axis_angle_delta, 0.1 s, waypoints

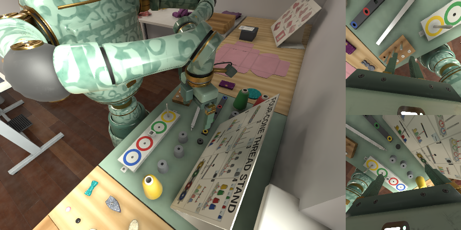R 528 -70 243, 0 0 -100, 86 -51 0, 110. L 347 166 167, 0 -1 -100, -71 -70 0, 32. Base. Camera 668 -369 604, -41 52 -75, 83 56 -6

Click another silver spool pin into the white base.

right position: 0.0 0.1 0.0
left position: 0.3 4.1 -2.8; rotation: 0.83 0.55 0.11 0.5
base: 0.0 0.0 0.0
